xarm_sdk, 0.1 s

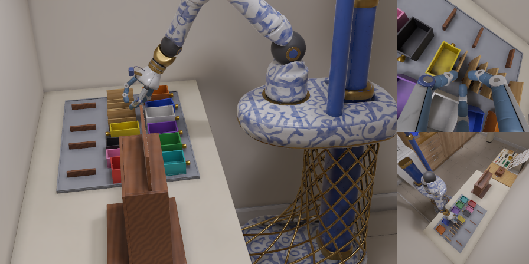R 580 -113 904, 60 3 -80, 3 -100 -2, 23, tips 0 -19 147, 17 10 146, -17 10 146. Base. Camera 543 1784 1871, -9 -86 -50, -99 12 -3
arm.set_servo_cartesian([579.6, -112.8, 904.3, -178.7, -36.6, 1.1])
arm.set_gripper_position(138)
arm.move_thumb(0.0, -19.5, 146.6)
arm.move_index(16.8, 9.7, 146.2)
arm.move_middle(-17.1, 9.7, 146.1)
base.move(0.0, 0.0, 0.0)

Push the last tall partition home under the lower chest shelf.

arm.set_servo_cartesian([582.2, -138.6, 902.4, -179.1, -36.1, 1.4])
arm.set_gripper_position(136)
arm.move_thumb(0.0, -19.1, 146.2)
arm.move_index(16.2, 9.5, 146.2)
arm.move_middle(-17.2, 9.7, 146.1)
base.move(-0.1, 0.0, 0.0)
